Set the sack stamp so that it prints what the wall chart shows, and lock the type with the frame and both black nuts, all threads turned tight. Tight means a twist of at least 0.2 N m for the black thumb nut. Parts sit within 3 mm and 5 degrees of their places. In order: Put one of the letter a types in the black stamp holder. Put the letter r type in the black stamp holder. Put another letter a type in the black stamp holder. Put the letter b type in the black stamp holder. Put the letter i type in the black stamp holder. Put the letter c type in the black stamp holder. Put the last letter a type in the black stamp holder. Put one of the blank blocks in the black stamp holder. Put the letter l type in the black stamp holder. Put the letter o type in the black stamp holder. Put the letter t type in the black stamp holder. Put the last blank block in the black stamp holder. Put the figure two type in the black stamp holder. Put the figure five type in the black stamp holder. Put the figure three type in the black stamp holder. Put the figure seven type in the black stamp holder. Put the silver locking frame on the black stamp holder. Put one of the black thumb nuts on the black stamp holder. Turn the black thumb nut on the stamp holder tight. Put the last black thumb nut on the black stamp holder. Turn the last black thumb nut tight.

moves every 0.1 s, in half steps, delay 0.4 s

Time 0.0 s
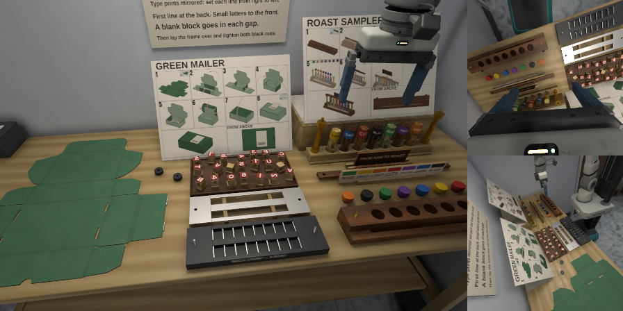C539 R570561366500600500401500511110e584485274

hold
B500500503
B501500511
B501500524
B502500540
R497500498 B503501556
B504501569
B505501583
B506503594
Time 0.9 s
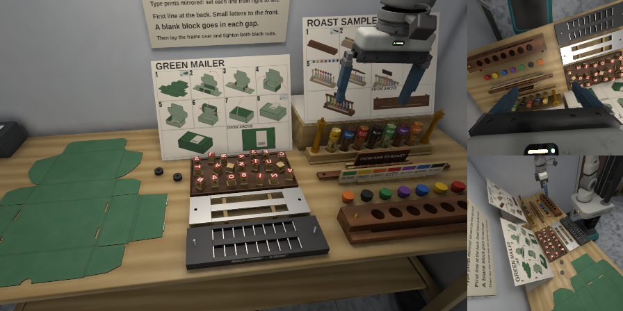C539 R566561365500600500400500507110e583485275

R497500501 B507503604
B506504611
B507506613
R497500501500498500500 B507508612
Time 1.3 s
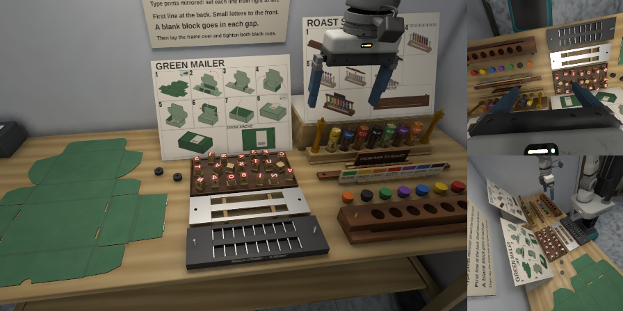C539 R547561362500600500400500492110e578485275

B506507606
R506498499500500500500 B503507601
B505511591
B504512579
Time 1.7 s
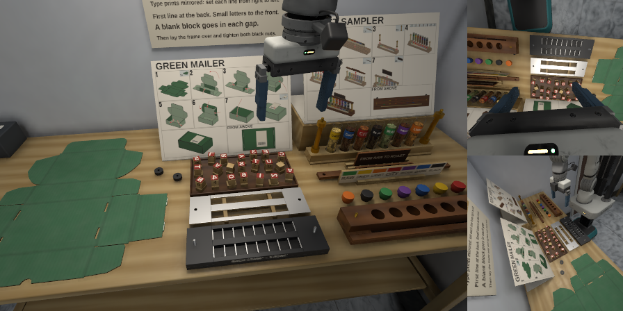C539 R518561352500600500405500468110e570485275

B502510572
R508496498 B503514560
R493504503 B504515545
B503514535
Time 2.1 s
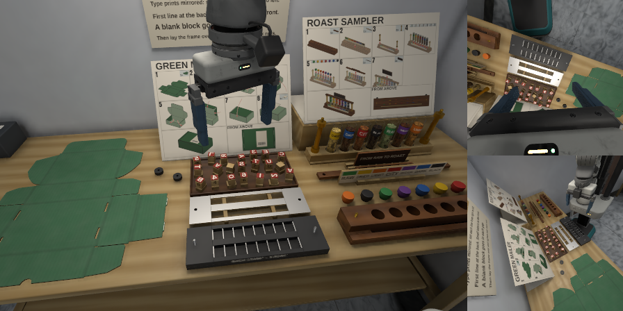C539 R496562337501600500415500447110e564485273

B504515523
R497502501
R501502503
hold
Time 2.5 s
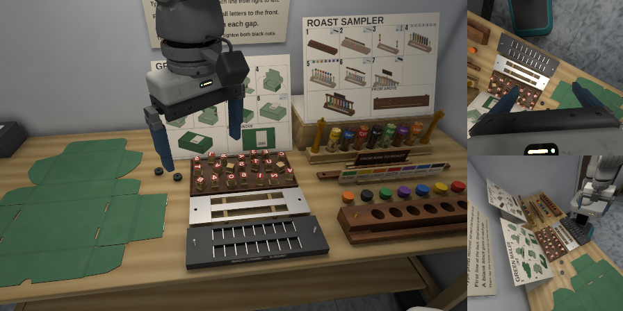C539 R488561326500600500422500438110e561485271

hold
hold
hold
hold
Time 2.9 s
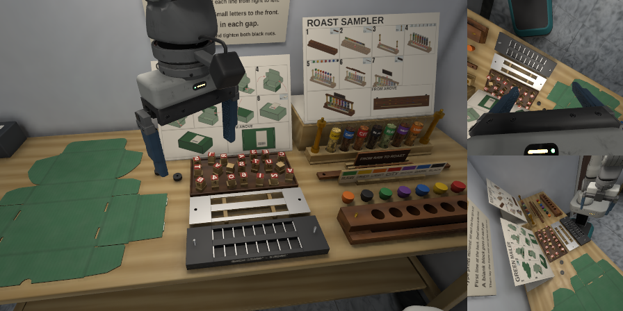C539 R486561325500600500423500436110e561485271

hold
R504500512500502500500 B500500500
R507500529500506500500
R515498553500512500500
R519500580500518500500
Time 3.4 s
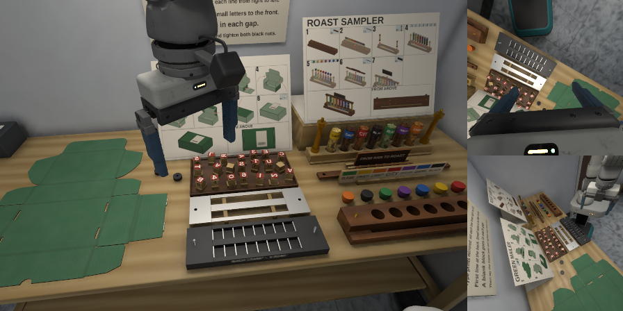C539 R486561325500600500423500436110e561485271

R524500600500524500500
R529502611500530500500
R531510619500536500500
R531524619501540498500
